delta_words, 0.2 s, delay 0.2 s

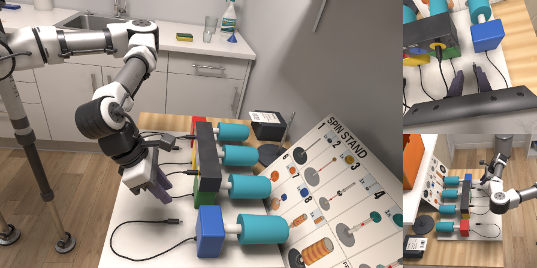R -25 432 383, 54 84 5, 9 0 -100, 30. Camera 553, 7 57 82, 99 -13 0

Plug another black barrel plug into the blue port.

R right 6 down 64 near 9 tipaway 0
